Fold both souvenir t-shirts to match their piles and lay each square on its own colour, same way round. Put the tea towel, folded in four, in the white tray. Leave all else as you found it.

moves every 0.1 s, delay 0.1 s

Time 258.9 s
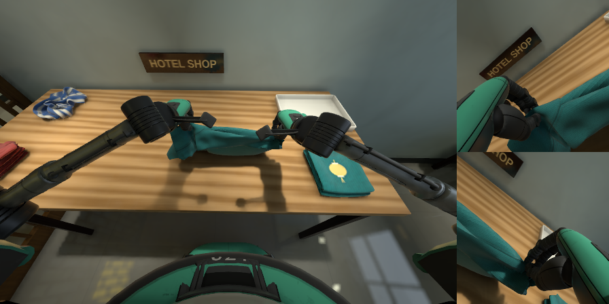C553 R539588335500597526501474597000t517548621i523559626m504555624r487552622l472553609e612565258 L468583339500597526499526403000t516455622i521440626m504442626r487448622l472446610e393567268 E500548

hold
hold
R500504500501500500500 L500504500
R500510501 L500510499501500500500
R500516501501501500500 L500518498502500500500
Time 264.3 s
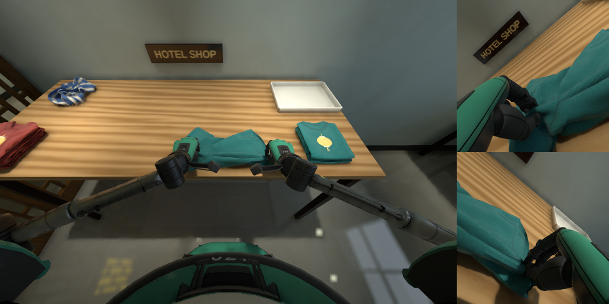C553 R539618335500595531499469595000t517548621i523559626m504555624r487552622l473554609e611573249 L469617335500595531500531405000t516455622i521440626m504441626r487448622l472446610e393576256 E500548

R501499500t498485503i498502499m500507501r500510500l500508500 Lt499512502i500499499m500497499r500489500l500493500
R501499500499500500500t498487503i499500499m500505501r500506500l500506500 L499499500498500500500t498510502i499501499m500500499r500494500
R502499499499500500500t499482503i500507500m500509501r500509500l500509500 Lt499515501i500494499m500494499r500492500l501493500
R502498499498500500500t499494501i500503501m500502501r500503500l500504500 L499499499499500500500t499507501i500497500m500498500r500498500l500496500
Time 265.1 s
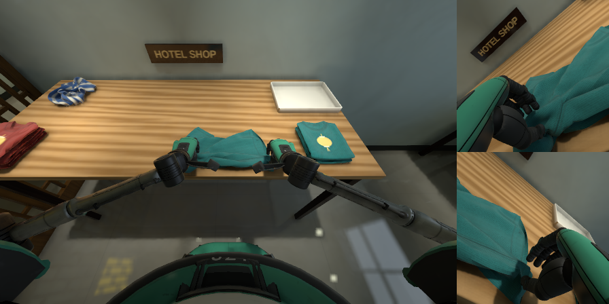C553 R540616335500596527500473596024t515527625i521566625m504566625r487567622l472569610e612571250 L468615334500596527500527404025t515473624i521433625m504433625r487433622l473431610e392575257 E500548

R502478501496499500500t500494500i500507500m500507500r500506500l500507500 L498478502497503500500t500507500i500493500m500493500r500493500l500493500
R502473503495498500500t500499500i500501500m500501500r500501500l500501500 L498474503496505500500t500502500i500498500m500498500r500498499l500498500e493485510
R500476508495496499500t500494500i500506500m500506500r500506500l500506500 L497476508495508500500t500507500i500493500m500493500r500493499l500493500
R497482514494494499500t500492500i500508500m500508500r500508500l500507500 L496482514494511501500t500507500i500493500m500493500r500493500l500493499
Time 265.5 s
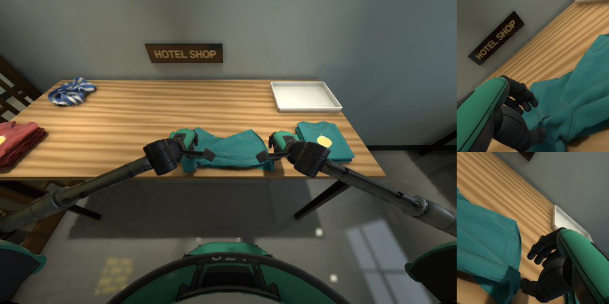C553 R541607336500598521496479598033t515523625i521571625m504571626r487572622l472574610e613568253 L467606336501598522493522403036t515478624i521427625m504427625r487427621l472425610e390569260 E500548

R494489520494493500500 L495488521494513501500i500494500m500494500
R492493524495492500500i500504500e491498520 L495493527495513500500
R489496527497491500500e489499522 L496496530496514500500l500499500
R488497528497491500500 L497496531497514501500
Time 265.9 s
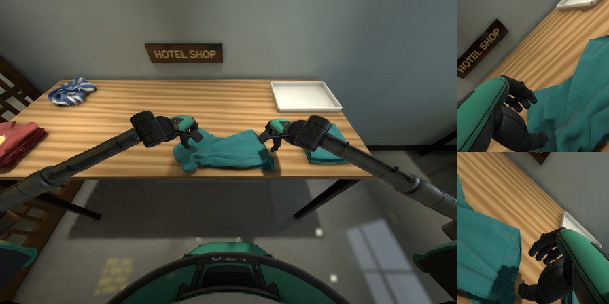C553 R537604345498599514485486598047t515516625i521578625m504579626r487579622l472580610e609567262 L465603346504599513474514404048t515484624i521422625m504421625r487421622l472419609e389564265 E500548

R488499527497492500500 L497498531498514501500
R488498527497492499500 L497498531498514500500
R487501526497492499500 L497502531497514501500
R487504526498492500500 L498505530498514501500
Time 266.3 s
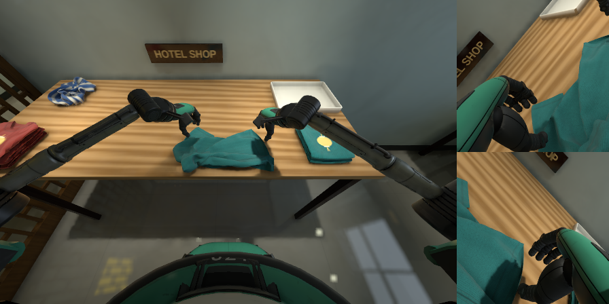C553 R532603357498600508473492596048t515516625i521578625m504579626r487579622l472580610e602568272 L464602359504600508454509411048t515485624i521422625m504421625r487421622l472419609e393562272 E500548

R487508525498493500500 L499509529498514501500
R487511524498493499500 L499511529498513501500
R487514523498493499500 L499514527499512502500
R487514521499494499500 L499516525499512502500
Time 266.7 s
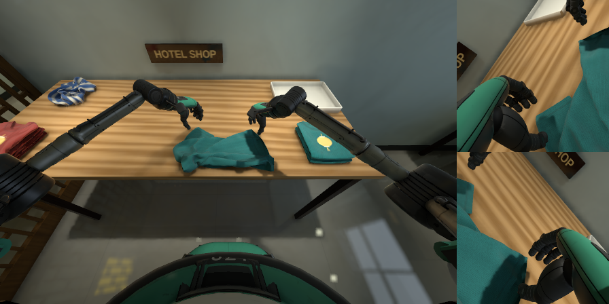C553 R526608367498600504462496593048t515516625i521578625m504579626r487579622l472580610e593569279 L464607372503600504438505422048t515485624i521422625m504421625r487421622l472419609e401562281 E500548

R489512517500495500500 L499514520499510501500
R492509512500496500500 L500509515500507501500
L500504507
R499501501 L500501502
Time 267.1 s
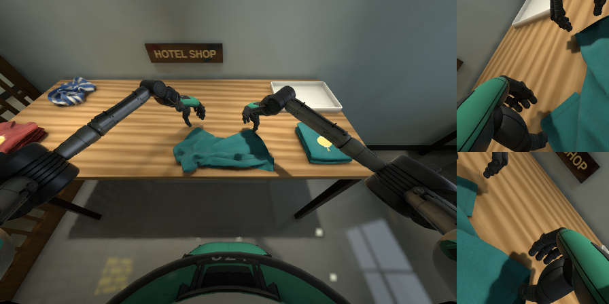C553 R523612372499600503457497590048t515516625i521578625m504579626r487579622l472580610e587569283 L464611378502600502430503429048t515485624i521422625m504421625r487421622l472419609e408562286 E500548

hold
hold
hold
hold
R500502499 L500503499
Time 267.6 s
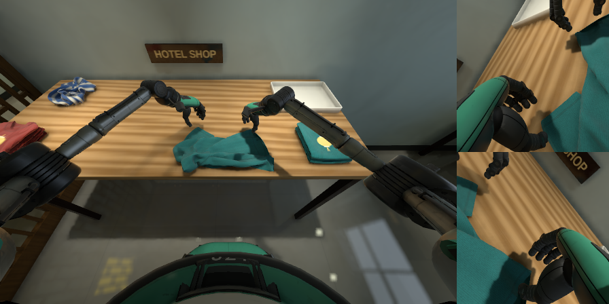C553 R523612373499600503457496590048t515516625i521578625m504579626r487579622l472580610e587569283 L464612378502600503430503429048t515485624i521422625m504421625r487421622l472419609e408562286 E500548

R500505499 L500506499500499500500
R500509499 L500510498500498500500
R500512499 L500513498500498500500
R500513499 L499515497500498500500
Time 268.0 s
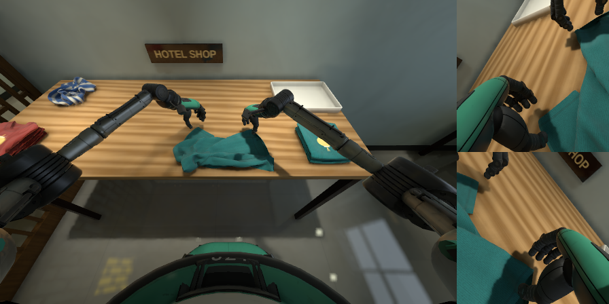C553 R523616372499600503457496590048t515516625i521578625m504579626r487579622l472580610e587570282 L464616378502600502431503427048t515485624i521422625m504421625r487421622l472419609e408564285 E500548

R500513499 L500514498500498500500
R500513499 L500514498500498500500
R500513498 L500514498500497500500
R500511499 L500512498
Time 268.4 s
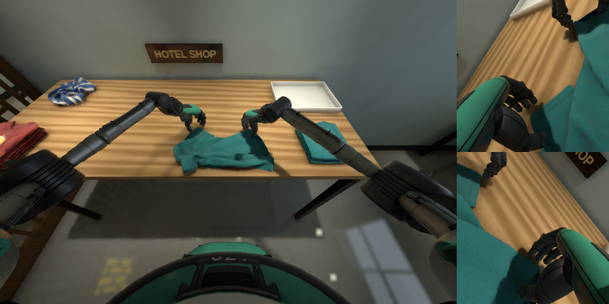C553 R523621372499600503457496590048t515516625i521578625m504579626r487579622l472580610e586572281 L463622377502600502434503425048t515485624i521422625m504421625r487421622l472419609e409566284 E500548

R499507499 L500508498
R500503500 L500504499
R500501500
hold
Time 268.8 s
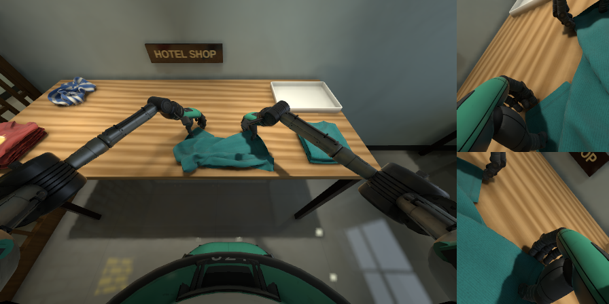C553 R523624372499600503457496590048t515516625i521578625m504579626r487579622l472580610e586573281 L464624376502600503434503425048t515485624i521422625m504421625r487421622l472419609e409567283 E500548

hold
R500500499
R500501499 L500501500
R500503500 L500503500
R500503500 L500504499
R500503500 L500503500
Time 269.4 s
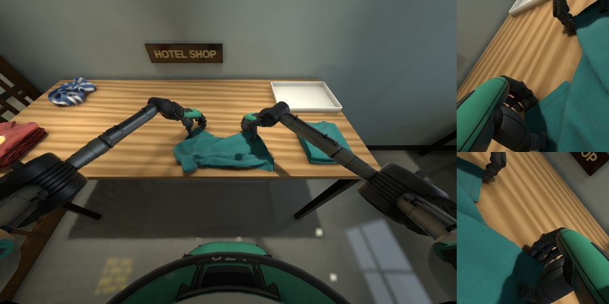C553 R523624372499600503457496590048t514516625i521578625m504579626r487579622l472580610e585573281 L464625376502600503434503425048t515485624i521422625m504421625r487421622l472419609e409567283 E500548

R501504500 L500504500500499500500
Rt501502500i500498500m500497500r500498500l500499500 Lt501498500i500502500m500502500r500502500l500503500
R501504499t501507499m500498499r500494500l500494500 L500504499t501490499i500505500r500506500l500506500
Rt501514498i500494499m500496499 L499504499t502479496i500510499m500505499
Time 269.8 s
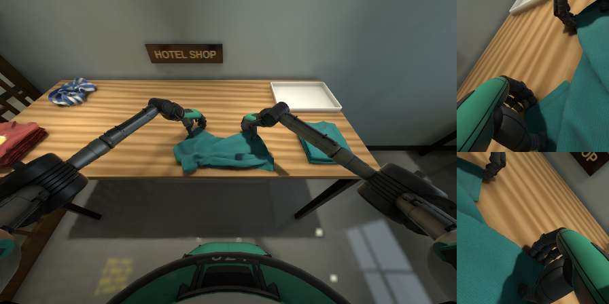C553 R523624372499600503457496590045t515517624i521577625m504577625r487577622l472578610e585573282 L464625377502600503435503424045t514483624i521424625m504423625r487423622l472422609e409567284 E500548

R501504499t502524495i500489498m500495499r500495500 L499504499t503469492i499515497m500508498r500505500l500504500
R501504499t503530491i499485497m500492498l500498500 L499504499t503472492i499515497m500510498r500505500l500504500
R501503499t502524492i499486497m500491498r500496500l500496500 Lt501484495i500511498m500508499r500506500l500506500
R500501499t501512496m500492499r500495500l500494500 L499501499t500498501i500505500m500506500r500507500l500507500
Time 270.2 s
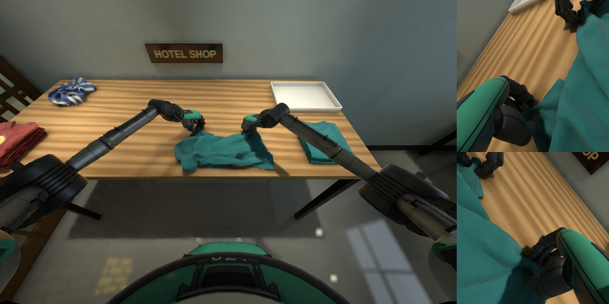C553 R523625371499600503457497590005t517546617i520563623m504569623r487571622l472573610e586573280 L463626376502600503435503424003t517453617i520438623m504433623r487430622l472428609e409568283 E500548

R500501498t500501501i500495500r500493500l500494500 L498502498t499504503i500503500r500507500l500507500
R501502498t500498502i500497500m500498501r500494500l501495500 L498503498t499506503i500501500m500502501
R501503499t499496503i501498501r500495500l501495500 Lt499508503i500499501m500500501r500501500l500502500
R501504499t499495503m500499501r500496500 L498504499t499515505i501495502m500499502r500498500l501498500
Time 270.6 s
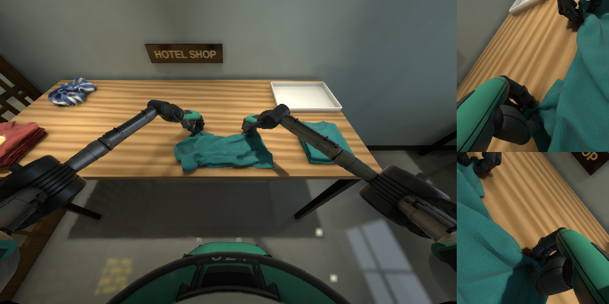C553 R523625371498600504457496590004t517544619i520562624m504564624r487564622l473566610e586574280 L463626376503600503435504424006t516459620i520439623m504436624r487437622l472435609e409568283 E500548

R501504498l500497500 L498504498t499515504i501495502
R501505498t500499501i500497500m500498500r500498500l500498500 Lt499510504i500497502m500501501r500501500l500501500
R501505498t500504499i500495499m500496499r500498500l500498500 L498505498t500502501i500501500m500501499r500505500l500505500
R501505498t501507498i499493498m500496499r500498500l500498500 Lt501490497i500507498m500504498
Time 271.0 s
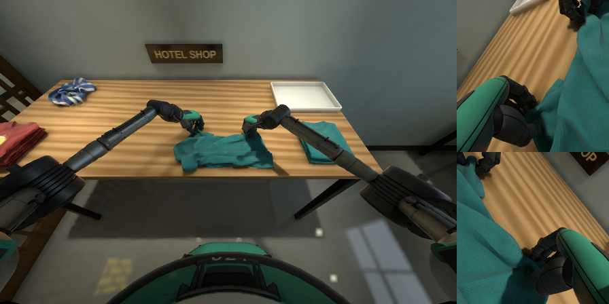C553 R523625371498600504457495590003t516544620i521561624m504563624r487561622l473563610e587574280 L462626376502600503435504424013t515464623i521436625m504436625r487437622l472435609e408568283 E500548

R501505498t502515493i499488496m501494498r500498500 L498506498t502479492i499513496m500507497r500504500l500504500
R502505498t502516493i499487496m501494498l500498500 L499505498t503477489i499514495m500508497
R502505498t502516492r500499500 L498503498t502482492m500506498
R502505498t502517492i500486495m500494498r500499500 L498504498r500502500l500501500
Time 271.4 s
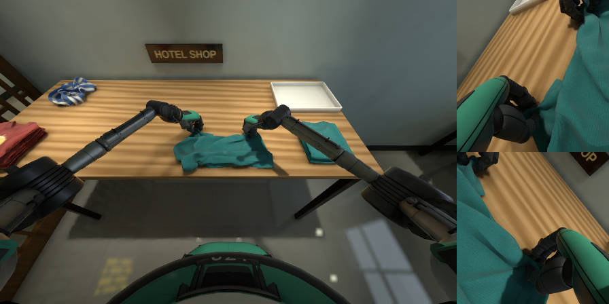C553 R524625370498600504457495590001t516545620i520561624m505561624r487559622l473560610e587574280 L462626375503600503435504424000t516456620i520441624m504441623r487441622l472439609e407568282 E500548

R502505498m500493498r500498500l500499500 Lt502482492i500512496m500504499l500502500
R502505498i500485495 Lt502482491i500513496m500505499r500502500
Rt502518492l500498500 L499505499t502482491r500502500l500502500
Rt502518491m500493497r500499500 Lt502481491i499514495m501506498l500502500
Ri499484494m500492497r500499500 Li499515495
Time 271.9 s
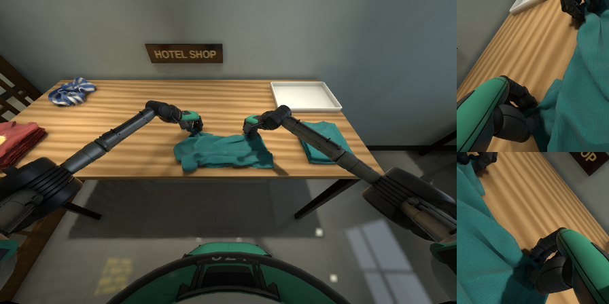C553 R524625370498600504457495590000t517545621i521561625m504561625r487557622l472558610e587574279 L462626375503600503435504424000t516455621i521440624m504442624r487444622l472442609e407568282 E500548

Rt502519491 Lr500501500
Rr500499500 L499505499t502480490m500506498l500501500
Lr500501500
Rl500499500
R501506499r500499500 Li499516495r500501500l500501500
hold
Lt503479489i499516494m501506497
Lt503478489m501507497r500501500l501501500
R501503499 L499501499500500500500
R503498498499502500500 L499492498501499499500i500516494
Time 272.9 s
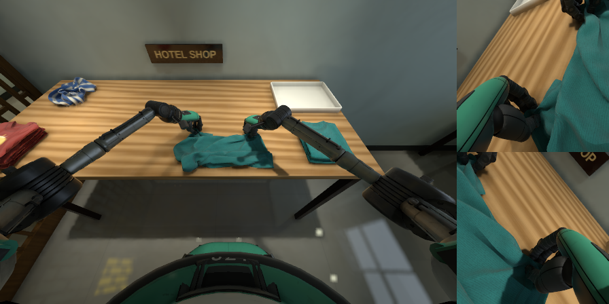C553 R524625370498600504457495590000t517546621i521561625m504561625r487555622l472557610e588574279 L462626375503600503435505424000t516456621i520441625m505443624r487446622l472444609e406568281 E500548

R505490498501503500500i499483494 L499479497503498498500
R506479497503504501500t502519490m501491497 L500464495505497496500
R506472496505504502500 L500456492506496495500
R506470495506504502500t502520490 L500454490507496494500
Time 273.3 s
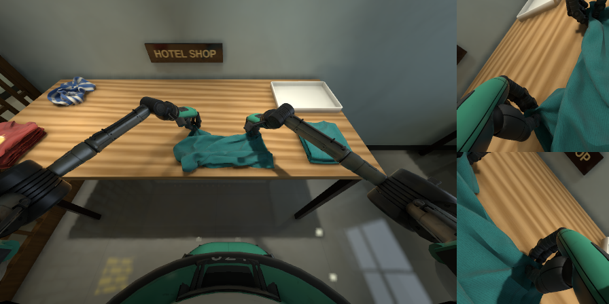C553 R526619368497600507462492592000t517545621i521561625m504560625r487555622l472557610e592573276 L462615373507599509438511422000t516456622i520441625m505443624r487446622l473445609e400566277 E500548

R506471494506504502500i499483494r500499500l500499500 L500456489508496494500
R506472493507504503500m500491496 L500457488508496494500
R507472492508504503500 L500457487509496494500
R507471491508504503500i499482493 L500457486509496493500i500517493
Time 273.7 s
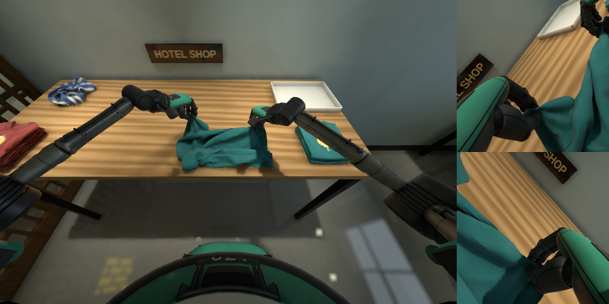C553 R528607366494598518467481593000t516545621i521561625m504560625r487555622l472556610e598572272 L462596368514597522445526421000t516455622i520441625m505443624r487446622l473445609e391563270 E500548

R506470491509504503500 L500457486509497493500e483489484
R505469491509503503500 L500458486509497494500r500501500e484488485
R504468491509503503500 L501457487510498494500
R504467490510504502500t503521490 L501458487510498494500
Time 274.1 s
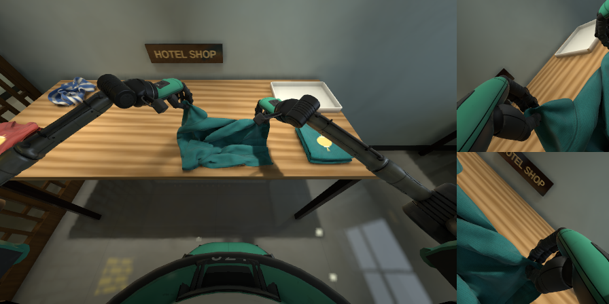C553 R531594363491595531473468591000t516545621i520560625m504560625r487555622l472556610e603571267 L462578363522591536452542423000t517455621i522441625m505444624r487447622l473445609e385558264 E500548

R504466488510504502500e512494490 L500457487510499494500
R504464488511503503500e512492490 L500458486510499494500
R504463488511503503500r500499499 L500457487509499494500
R503462489511502503500m500490496 L501457487509499494500
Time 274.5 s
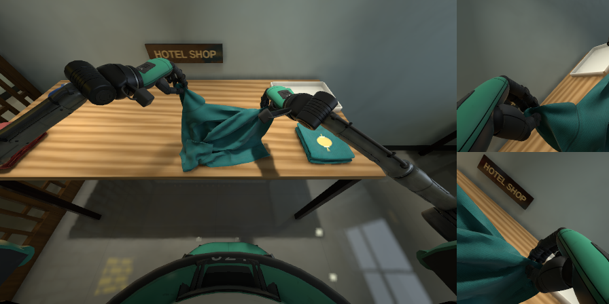C553 R532579358489588546479453586000t516546621i520561626m504560626r487554622l472556610e608568263 L463559358529582550458557430000t517455621i522441625m505444624r487447622l473445609e381554258 E500548

R502462490511502502500l500499500 L501457489510499494500
R502462491511501502500 L500458491509500494500
R502461492511501502500 L499457492509500495500
R502461493510500502500i500481493 L500456492509500495500
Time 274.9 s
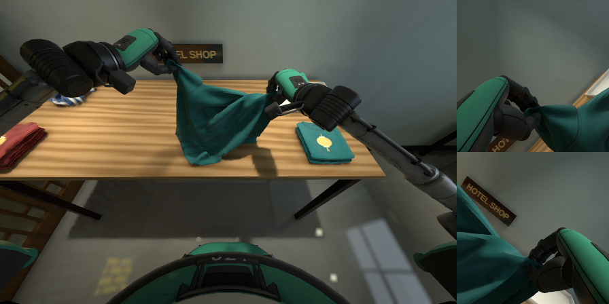C553 R533562355487579560483439577000t516546621i520561626m504560626r487554621l472555610e610566261 L463541354535572560464570438000t517455621i522440625m505444624r487447622l473445609e378551256 E500548

R501461494509500502500e505491502 L500456493509500495500
R501460495509500502500e504491505 L500456495508500495500
R501463496509500502500r500499500e502493505 L500460496507500495500
R500471498507500502500 L500469497506500496500
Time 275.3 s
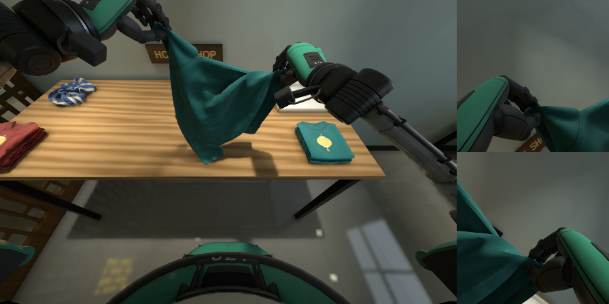C553 R533544353485570570485428568000t516546621i521561626m504560626r487554621l472555610e612563262 L463521352539561569469579447000t517454621i523440625m505444624r487447622l473445609e379550258 E500548

R500480499504500501500 L500479498505500498500
R500491499t502521489 L499491499
R500498500501500500500 L499497500
R500500500
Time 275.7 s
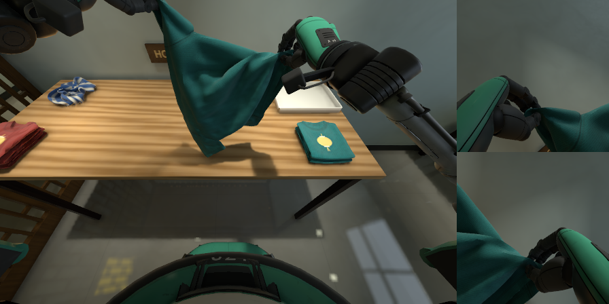C553 R533537352484566574486425564000t516546621i521561626m504560626r487553621l472555610e612562263 L463514351541557572471582451000t517454621i523440626m505444624r487447622l473445609e379549259 E500548

hold
hold
hold
hold
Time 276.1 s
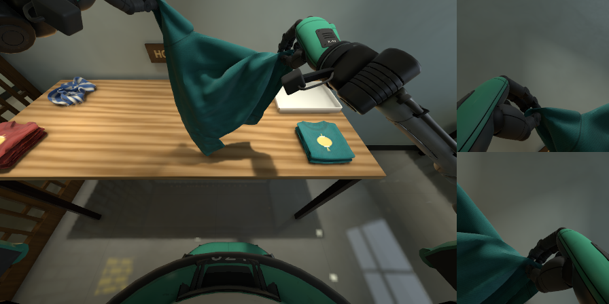C553 R533537352484565574486424564000t516546621i521561626m504560626r487553621l472555610e612562263 L463514351541556572472583451000t517454621i523440626m505444624r487447622l473445609e379549259 E500548

hold
hold
hold
hold
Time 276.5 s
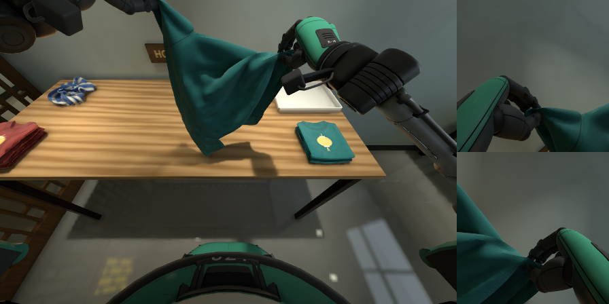C553 R533537352484565574486424564000t516546621i521561626m504560626r487553621l472555610e612562263 L463514351541556572472583451000t517454621i523440626m505444624r487447622l473445609e379549259 E500548

hold
hold
hold
hold
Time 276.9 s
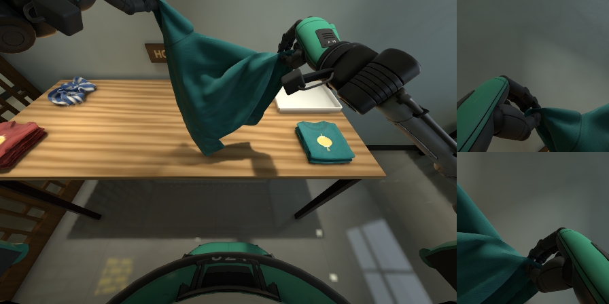C553 R533537352484565574486424564000t516546621i521561626m504560626r487553621l472555610e612562263 L463514351541556572472583451000t517454621i523440625m505444624r487447622l473445609e379549259 E500548

hold
hold
hold
hold
hold
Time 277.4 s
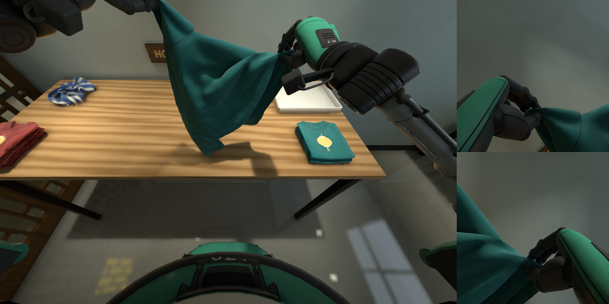C553 R533537352484565574486424564000t516546621i521561626m504560626r487553621l472555610e612562263 L463514351541556572472583451000t517454621i523440625m505444624r487447622l473445609e379549259 E500548

hold
hold
R501506500499501500500 L501505500499498500500
R501512500498502500500 L501511500498495500500
R501520501497503500500 L501517501497492501500
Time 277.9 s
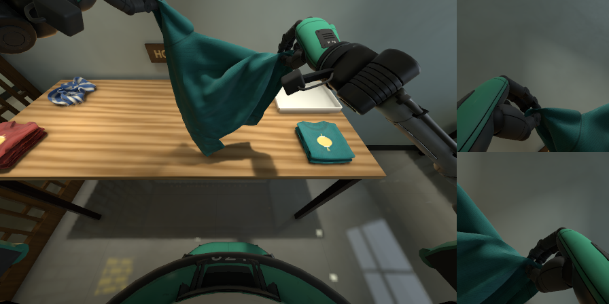C553 R534539352485566574487425565000t516546621i521561626m504560626r487553621l472555610e612563262 L463516351539557572472582450000t517454621i523440625m505444624r487447622l473445609e380551259 E500548

R502525502497504499500 L501522503496489502500e507512506
R502528504496505499500 L502525505495487502500
R502528505496506499500 L502526506495486501500
R501527509496506500500 L502526508495485501500
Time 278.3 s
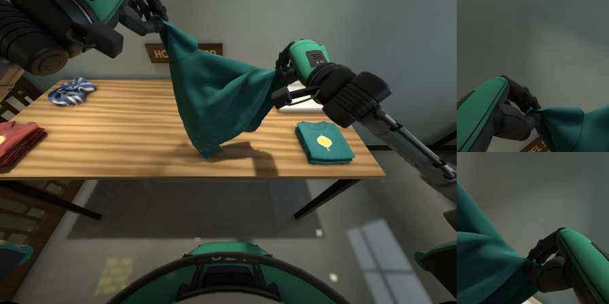C553 R534550353490570571490429569000t516546621i521561626m504560626r487553621l472555610e609568261 L463525353526562574480578441000t517454621i523440625m505443624r487447622l473445609e384557263 E500548

R500525513496505500500 L503525510494485502500
R501523516496506499500 L503524513494486502500
R502522517497506499500 L503524515494487501500
R502520519497505500500 L503523516495488501500
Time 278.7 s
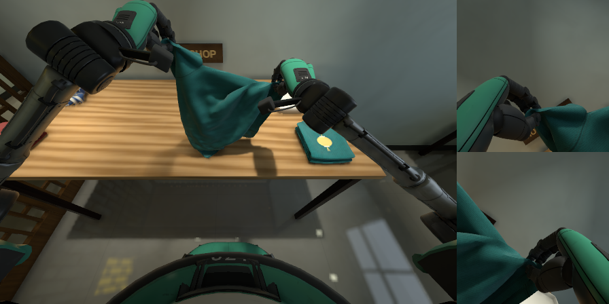C553 R535561359497574567496433574000t516546621i521561626m504560626r487553621l472555610e604573263 L464536358510569572492573432000t517454621i523440625m505443624r487447622l473445609e393565271 E500548

R501520520496505500500e489504509 L503522517496490501500
R501517521497505500500e488503511 L502522519496491500500
R501516521497504500500 L501521520496491500500
R502516522497504500500 L502520521496492500500
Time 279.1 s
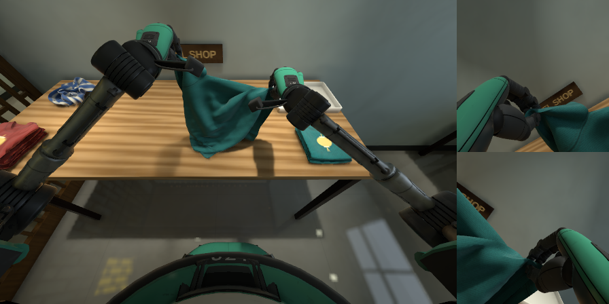C553 R536570368501577564501436577000t516546621i521561626m504560626r487553621l472555610e599575268 L464546366499573568502568427000t516454621i523441625m505443624r487447622l473445609e401569276 E500548

R502513524497503500500 L502518522497493500500
R502512525497503500500 L502517523498495500500
R501510524498503500500 L501515523498496500500
R501507519498502500500 L500511520499497500500
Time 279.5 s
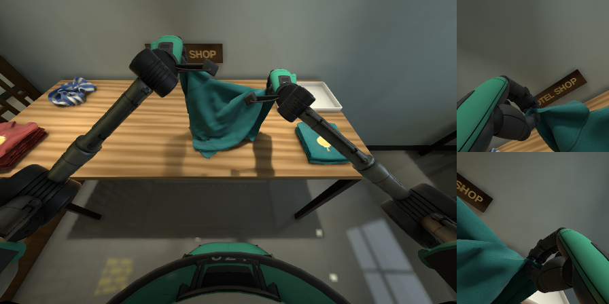C553 R537576378504580560505440580000t516546621i521561626m504560626r487553621l472555610e592576273 L465554375492576564509565424000t516454621i523441625m505443624r487447622l473445609e408571280 E500548

R501504514499501500500 L500508514499498499500
R501501507 L500504507
R500500502 L500501502500500500500
hold
